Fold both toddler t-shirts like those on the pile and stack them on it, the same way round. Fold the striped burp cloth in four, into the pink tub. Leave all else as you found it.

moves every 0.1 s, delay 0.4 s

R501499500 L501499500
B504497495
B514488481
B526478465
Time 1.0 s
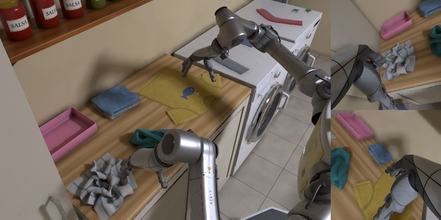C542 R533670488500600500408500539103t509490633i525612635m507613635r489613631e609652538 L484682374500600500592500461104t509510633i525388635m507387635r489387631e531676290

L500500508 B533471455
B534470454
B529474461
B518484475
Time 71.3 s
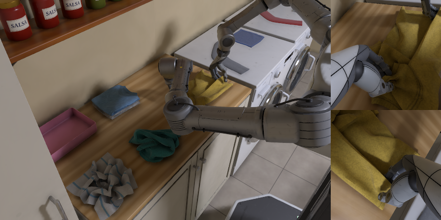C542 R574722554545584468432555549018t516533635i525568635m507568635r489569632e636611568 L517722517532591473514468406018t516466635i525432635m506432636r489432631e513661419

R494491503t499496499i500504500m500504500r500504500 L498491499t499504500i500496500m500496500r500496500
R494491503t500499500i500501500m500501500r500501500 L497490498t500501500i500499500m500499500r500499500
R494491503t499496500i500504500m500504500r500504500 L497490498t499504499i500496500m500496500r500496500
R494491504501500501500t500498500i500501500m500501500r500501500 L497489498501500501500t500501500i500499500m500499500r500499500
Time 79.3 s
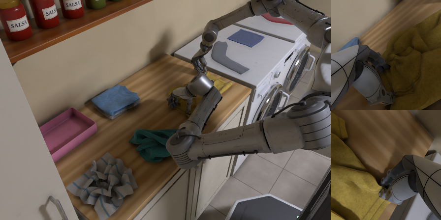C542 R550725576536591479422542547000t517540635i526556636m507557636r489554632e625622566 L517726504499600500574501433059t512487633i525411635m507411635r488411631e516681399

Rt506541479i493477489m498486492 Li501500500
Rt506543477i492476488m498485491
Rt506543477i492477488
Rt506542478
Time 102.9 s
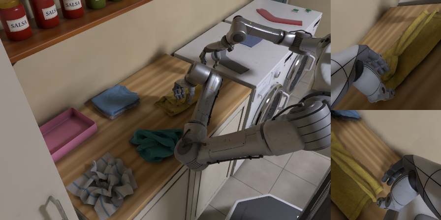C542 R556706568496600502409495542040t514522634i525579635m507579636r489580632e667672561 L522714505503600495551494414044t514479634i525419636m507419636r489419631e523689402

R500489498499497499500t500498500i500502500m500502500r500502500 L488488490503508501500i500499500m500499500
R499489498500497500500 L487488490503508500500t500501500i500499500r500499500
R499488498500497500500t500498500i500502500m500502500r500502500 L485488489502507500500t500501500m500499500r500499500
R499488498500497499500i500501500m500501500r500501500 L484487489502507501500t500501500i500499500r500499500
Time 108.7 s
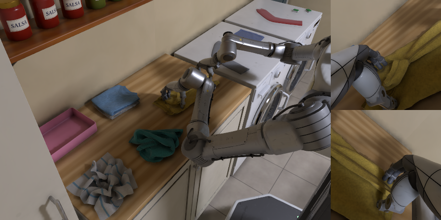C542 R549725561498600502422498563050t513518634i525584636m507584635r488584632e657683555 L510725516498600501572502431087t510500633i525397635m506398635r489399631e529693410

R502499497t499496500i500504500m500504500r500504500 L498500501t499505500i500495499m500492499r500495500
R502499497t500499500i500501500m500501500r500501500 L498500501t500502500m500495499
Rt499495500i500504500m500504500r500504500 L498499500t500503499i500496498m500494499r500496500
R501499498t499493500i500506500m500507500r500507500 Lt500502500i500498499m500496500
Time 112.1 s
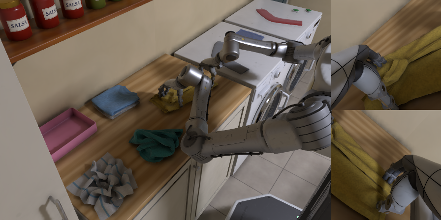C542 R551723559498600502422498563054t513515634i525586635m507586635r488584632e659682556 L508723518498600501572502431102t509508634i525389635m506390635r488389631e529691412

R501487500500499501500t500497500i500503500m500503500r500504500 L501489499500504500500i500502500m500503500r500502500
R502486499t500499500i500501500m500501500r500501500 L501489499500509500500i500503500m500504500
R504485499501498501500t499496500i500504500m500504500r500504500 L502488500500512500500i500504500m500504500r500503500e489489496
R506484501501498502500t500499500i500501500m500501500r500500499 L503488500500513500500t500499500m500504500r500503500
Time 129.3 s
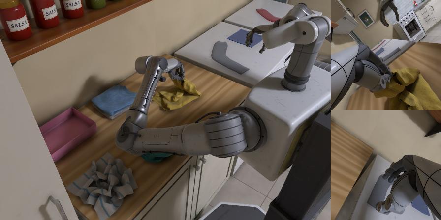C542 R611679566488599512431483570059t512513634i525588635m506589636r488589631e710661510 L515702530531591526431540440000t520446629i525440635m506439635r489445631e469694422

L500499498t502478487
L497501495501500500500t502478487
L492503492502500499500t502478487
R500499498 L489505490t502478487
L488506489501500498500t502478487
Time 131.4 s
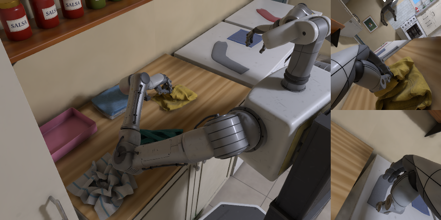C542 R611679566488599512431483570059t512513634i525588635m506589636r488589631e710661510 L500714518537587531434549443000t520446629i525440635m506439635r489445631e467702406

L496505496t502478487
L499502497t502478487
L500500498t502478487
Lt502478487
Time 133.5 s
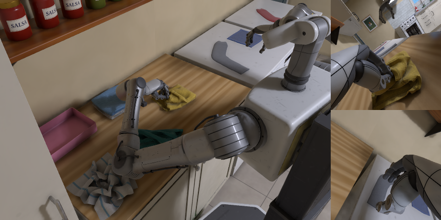C542 R611679566488599512431483570059t512513634i525588635m506589636r488589631e710661510 L496719515537588530433548443000t519447630i526440635m506438636r489443631e467703403

L499497498498500503500t500499499i500499500m500499500r500499500
L500496498497499504500t500502499i500496500m500496500r500496500
L500495498496499505500t500501500i500499500m500499500r500499500
L499493498496498505500t499504500i500496500m500496500r500496500
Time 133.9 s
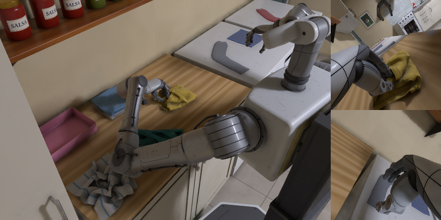C542 R611679566488599512431483570059t512513634i525588635m506589636r488589631e710661510 L496719515533590528431543442013t516465635i525436635m507436635r489435631e466702403

L499492498496498505500t500502500i500498500m500498500r500498500
L499491498496498505500t499504500i500495500m500495500r500495500
L498489498496498506500t500501500i500498500m500499500r500499500
L498489497495499505500t499504500i500496500m500496500r500496500
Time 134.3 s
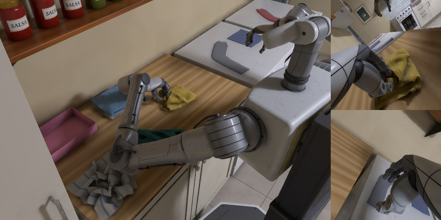C542 R611679566488599512431483570059t512513634i525588635m506589636r488589631e710661510 L495717514527593523430536439017t516466634i525433635m507433635r489432631e464699404

L498489496495498505500t500501500i500499500m500499500r500499500
L498489496496496504500t499505500i500496500m500496500r500496500
L497489495497493503500t499507500i500493500m500494500r500493500
L497489493497491502500t499506500i500494500m500494500
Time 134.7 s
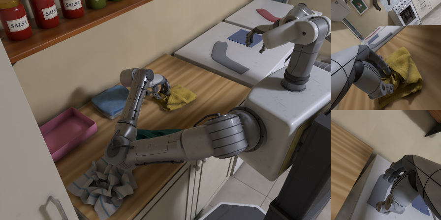C542 R611679566488599512431483570059t512513634i525588635m506589636r488589631e710661510 L494714514519597518429526434024t515469634i525429635m507429635r489429631e462694406

L497490492497491502500t500501500i500499500m500499500r500500501
L496489491497491502500t500501500i500499500m500499500r500499500
L496489490497491502500
L495489489496491502500t500502500i500498500m500497500r500497500
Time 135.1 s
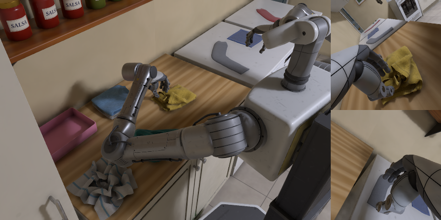C542 R611679566488599512431483570059t512513634i525588635m506589636r488589631e710661510 L493709512513598513433518428036t514475634i525423635m507423635r489422631e459690407

L495489488496491502500m500499500r500499500
L495488487497491502500t500502500i500499500m500498500r500499500
L494487486497491503500i500499500m500499500
L493487485497490503500
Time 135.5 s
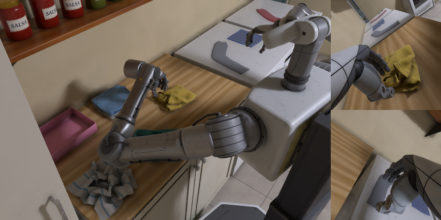C542 R611679566488599512431483570059t512513634i525588635m506589636r488589631e710661510 L491705508508599509444512418039t514477634i525421635m507421635r489421631e457688404

L494487485497490502500t500501500i500499500m500499500r500499500
L493487484496491502500
L493487484496492502500
L495491489498495501500
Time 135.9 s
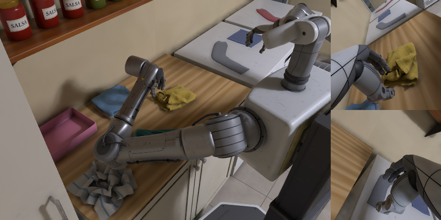C542 R611679566488599512431483570059t512513634i525588635m506589636r488589631e710661510 L488700503503600505455506411043t514479634i525420635m507419635r489419631e455685401

hold
hold
hold
hold
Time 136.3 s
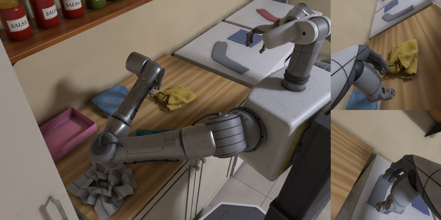C542 R611679566488599512431483570059t512513634i525588635m506589636r488589631e710661510 L486695497500600500467500405044t514479634i525419635m507419635r489419631e452681397

L509499506498498501500t500501500i500499500m500499500r500499500
L517499514495496501500t500502500i500498500r500498500
L520500518494495501500t499505500i500495500m500495500r500495500
L519501518495495501500t500502500i500499500m500499500r500499500
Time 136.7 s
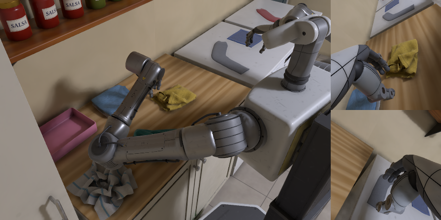C542 R611679566488599512431483570059t512513634i525588635m506589636r488589631e710661510 L485695496500600500468500405044t514479634i525419635m507419635r489419631e452680397

L519501516495496501500t499504500i500497500m500497500r500497500
L517501514495496501500t500501500i500499500m500499500r500499500
L516501513495495501500t499504500i500495500m500495500r500495500
L515502513495495502500t500501500i500499500m500499500r500499500
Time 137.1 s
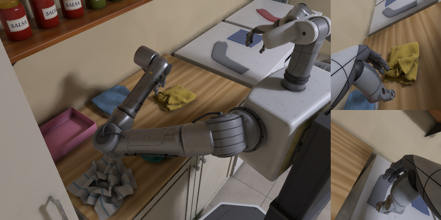C542 R611679566488599512431483570059t512513634i525588635m506589636r488589631e710661510 L492695503499600493473493404050t513482634i525416635m507416635r489415631e454679406

L515503512495496502500t499504500i500496500m500497500r500496500
L514503511495496501500t500501500i500499500m500499500r500499500
L512503509495495501500t499504500i500496500m500496500r500496500
L511503508495495501500t500501500i500499500m500499500r500499500
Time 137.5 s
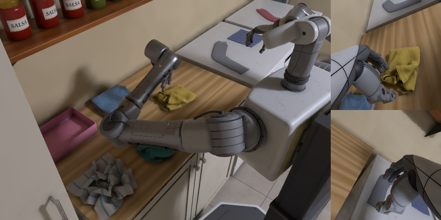C542 R611679566488599512431483570059t512513634i525588635m506589636r488589631e710661510 L499696509499599485480485403056t513485634i525413635m507413635r489412631e458677418

L509504507495496501500t499504500i500496500m500496500r500496500
L508504506495496501500t500501500i500499500m500499500r500499500
L507505505495495501500t499504500i500496500m500496500r500496500
L505504504495495501500t500502500i500499500m500499500r500499500
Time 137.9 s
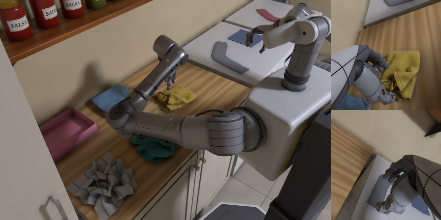C542 R611679566488599512431483570059t512513634i525588635m506589636r488589631e710661510 L505698514498597476487476404062t512488634i525410635m507410635r489409631e462675428

L504505502495496501500t499505500i500495500m500495500r500495500
L503506500495496501500t499507500i500493500m500493500r500493500
L502508499t499509500i500490500m500490500r500490500
L501510498499499500500t498510500i500490500m499490500r500490500
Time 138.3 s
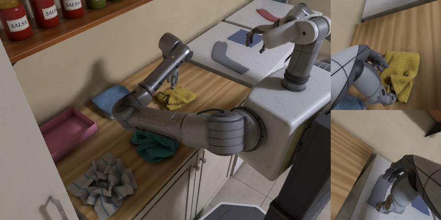C542 R611679566488599512431483570059t512513634i525588635m506589636r488589631e710661510 L508700517499595468494468405068t512491634i525407635m507407635r489406631e466674435

L500514497t498510499i500491500m499489500r500490500
L499517497t499509499i500492500m500491500r500492500
L499518497r500494500
L499516498r500497500
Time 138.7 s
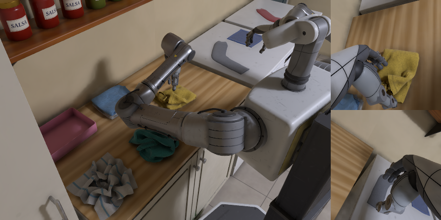C542 R611679566488599512431483570059t512513634i525588635m506589636r488589631e710661510 L510703517499593463499463407086t510500634i525398636m507398636r489397631e468674439

L500512497
L500508496
L500504494
L499501491
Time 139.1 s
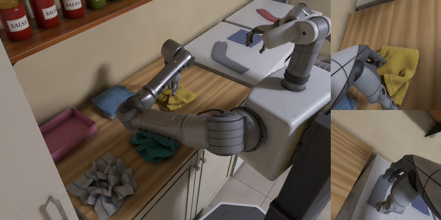C542 R611679566488599512431483570059t512513634i525588635m506589636r488589631e710661510 L509711517500593462499462407104t509510633i525389635m507388636r489387631e469678437

L499499487
L500499484
L500499482
L499499481
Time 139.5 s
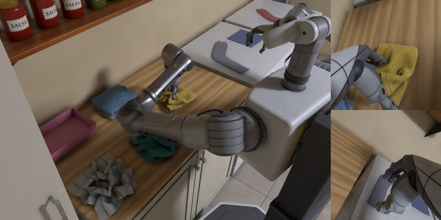C542 R611679566488599512431483570059t512513634i525588635m506589636r488589631e710661510 L509714515500593462499462407104t509510633i525390636m507388636r489386631e469680435

L500499481
L500498481
L500498483
L500499484
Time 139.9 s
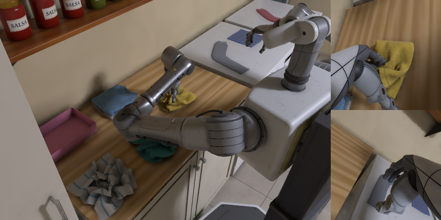C542 R611679566488599512431483570059t512513634i525588635m506589636r488589631e710661510 L509714509500593463499463407104t509510633i525390636m507387636r489386631e467682431

L500499485
L500498485
L500498485
L500499485
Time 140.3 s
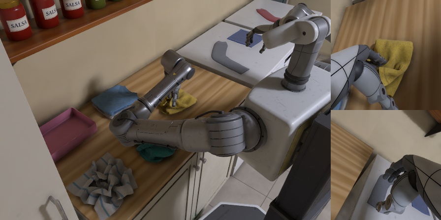C542 R611679566488599512431483570059t512513634i525588635m506589636r488589631e710661510 L509714502500593463499463407104t509510633i525390636m507387636r489386631e464683425

L499499485
L499500484
L499501484e491493489
L499502484e488486489
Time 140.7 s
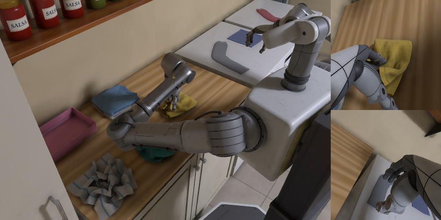C542 R611679566488599512431483570059t512513634i525588635m506589636r488589631e710661510 L509713496500593463499463407104t509510633i525390636m507387636r489386631e462684421

L500502485e491491489
L500503484e495499489
L499504484
L499504485
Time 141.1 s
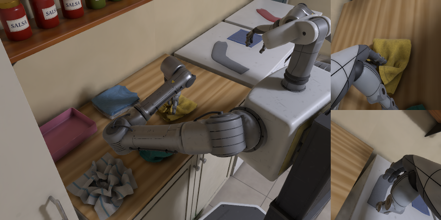C542 R611679566488599512431483570059t512513634i525588635m506589636r488589631e710661510 L509714489499593463499463407104t509510633i525390636m507387636r489386631e459684416

L499502490i500498499
Li500497499
L500500499
hold
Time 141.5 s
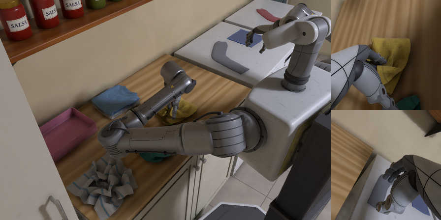C542 R611679566488599512431483570059t512513634i525588635m506589636r488589631e710661510 L509715483500593463499463407104t509510633i525390636m507387636r489386631e456682411

Li500497499
hold
Lm499500499
hold
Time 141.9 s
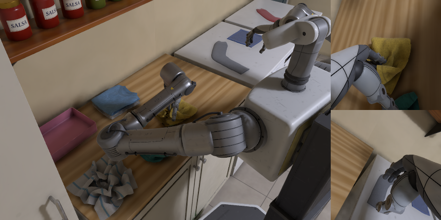C542 R611679566488599512431483570059t512513634i525588635m506589636r488589631e710661510 L509716482500593463499463407104t509510633i525388635m507387636r489386631e456682409

hold
Li500501500m500501500
hold
Lm500501501
hold
Lt500497501i500503501m500503501r500503500
L500498499m500504500
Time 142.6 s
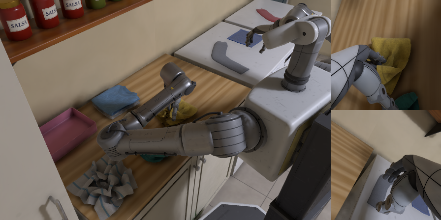C542 R611679566488599512431483570059t512513634i525588635m506589636r488589631e710661510 L509716482500593462499462407104t509511633i525387635m506387635r489386631e456682409

L500496500t501496501i500505501m500502500r500502500
L500495501i500503501r500503500
L500495500t500493501i500505501m500502500r500506500
Lt500500499i500502500r500501500
L500499497t500498500i500503500m500505500r500502500
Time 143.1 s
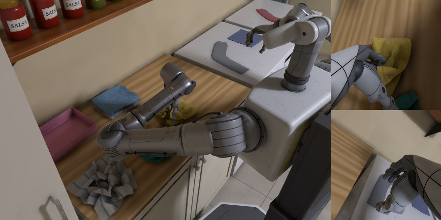C542 R611679566488599512431483570059t512513634i525588635m506589636r488589631e710661510 L509715482500593462499462407102t509508634i525389635m506390635r489389631e456682409

Lt500498499i500503499m500505500r500504500
L499499497t501496500m500505500
L499499496t501496500i500504500m500505500r500505500
Lt501495500i500505500m500505500r500505500
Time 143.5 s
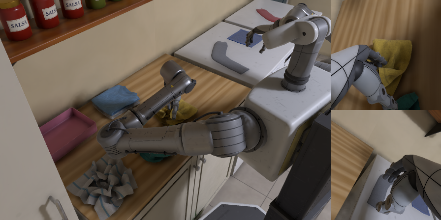C542 R611679566488599512431483570059t512513634i525588635m506589636r488589631e710661510 L509714482500593462499462407094t510504634i525394636m506392635r489393631e456681410

L500500497i500506500m500505500r500505500
L500499497t501496500i500505500m500505500r500505500
L500499496t501496500i500505500m500505500r500505500
Lt500494500m500501500r500506500
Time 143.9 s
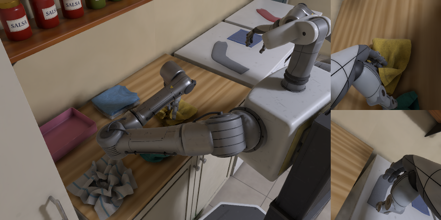C542 R611679566488599512431483570059t512513634i525588635m506589636r488589631e710661510 L509714481500593462499462407085t510499634i525399635m506399635r489398631e456681409

L500500499t501481499i500511500m500505499r500506500
L500500500t500499500i500502500m501503500r500502500
L500500501t500501500i500503500m501505500r500503500
L500500501t500501500i500502500m500505500r500504500
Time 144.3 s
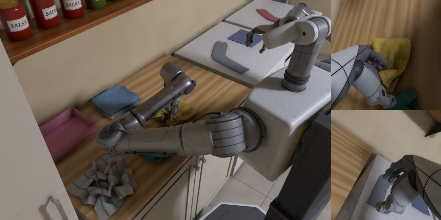C542 R611679566488599512431483570059t512513634i525588635m506589636r488589631e710661510 L509714481500593462499462407072t511494634i525406635m506405635r489405631e455681409

L500500501i500504500m500505500r500505500
L500501501t501496500i500505500m500505500r500505500
L500501501t501496500m500504500r500504500
L500500501t500492500i500505500m500502500r500505500
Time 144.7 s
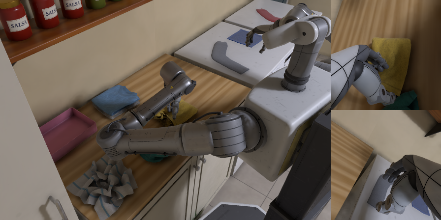C542 R611679566488599512431483570059t512513634i525588635m506589636r488589631e710661510 L509714481500593462499462407062t512488634i525411635m507409635r489410631e456682409

L500500501t501479496i499511498m500505499r500505500
L500500501t500500501i500502500m500502500r500502500
L500500501t500503501i501501501m500504501r500503500
L500500501t499504502i501501501m500504501r500504500
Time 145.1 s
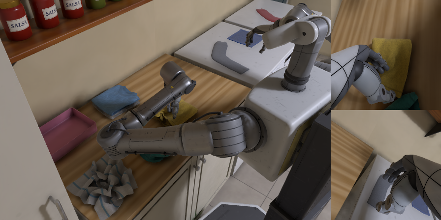C542 R611679566488599512431483570059t512513634i525588635m506589636r488589631e710661510 L509715482500593462499462407051t513483634i525416635m507415635r489416631e456682410

L500500501t500497500m500505500r500504500
L500500501t501495500i500505500m500505500r500505500
L499500501t500498500i500502500m500502500r500504500
L499501501t501491498i499505499m500502499r500506500
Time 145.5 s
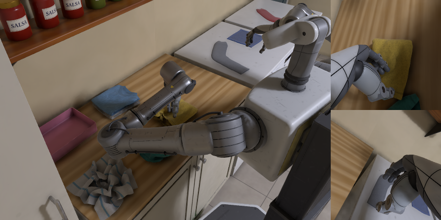C542 R611679566488599512431483570059t512513634i525588635m506589636r488589631e710661510 L509715483500593462499462407041t514478634i525421636m507419635r489420631e456682410

L500501501t500499500i500502500m500502500r500501500
L500500501t500497500i500505500m500505500r500503500
L500500501t500499501r500503500
L500500501t501496500i500505500m500505500r500505500
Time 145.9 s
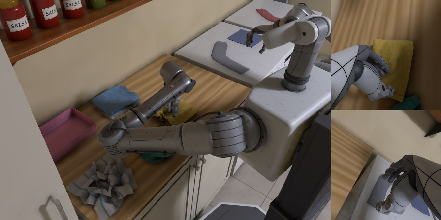C542 R611679566488599512431483570059t512513634i525588635m506589636r488589631e710661510 L509715484500593462499462407032t515473634i525426636m507424635r489426631e457682411

L500500501t501496500i500504500m500505500r500505500
L500500501t501496500i500505500m500505500r500505500
L500501501t501496500i500505500m500505500r500505500
Lt501496500i500505500m500505500r500505500
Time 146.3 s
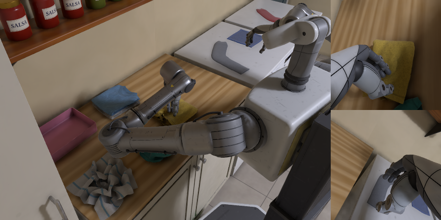C542 R611679566488599512431483570059t512513634i525588635m506589636r488589631e710661510 L509716485500593462499462407023t515469634i525431635m507429635r489430631e457682412

L500500500t501496500i500505500m500505500r500505500
Lt501496500i500506500m500505500r500506500
Lt501496500i500506500m500505500r500506500
Lt501496500i500506499m500505500r500506500
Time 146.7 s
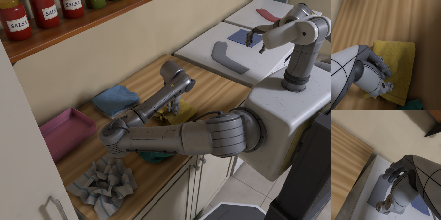C542 R611679566488599512431483570059t512513634i525588635m506589636r488589631e710661510 L509716486500593462499462407012t516464634i525437636m507435635r489437632e457682412

Lt501496500i500506499m500505500r500506500
Lt501496500m500505500
Lt501496500m500505500
Li499501500m500500499r500497499
